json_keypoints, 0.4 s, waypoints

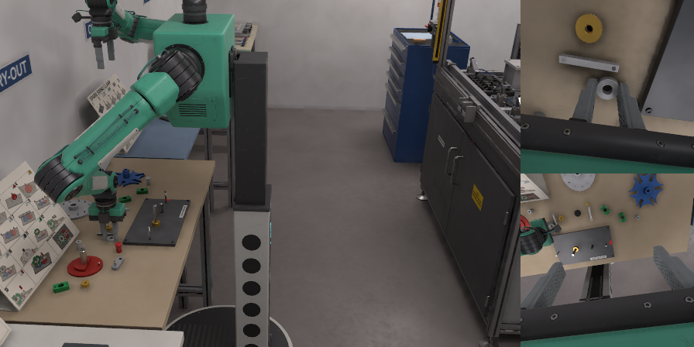R 395 -156 540, 0 0 -100, 0 -100 0, 110. L 350 133 14, 0 -1 -100, -100 0 0, 26. Base. Camera -230 1693 1009, 4 -90 -43, -100 -5 1
{"right": {"points": [395.4, -156.3, 659.9, 395.1, -91.4, 539.8, 395.1, -221.4, 539.9]}, "left": {"points": [350.9, 133.4, 134.4, 327.7, 132.8, 14.5, 373.2, 132.7, 14.3]}, "base": [0.0, 0.0, 0.000]}

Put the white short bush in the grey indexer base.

{"right": {"points": [395.1, -156.0, 659.9, 395.0, -91.0, 539.9, 395.0, -221.0, 540.0]}, "left": {"points": [327.5, 103.2, 185.5, 317.0, 102.5, 65.6, 337.0, 102.5, 65.5]}, "base": [0.1, 0.0, 0.000]}
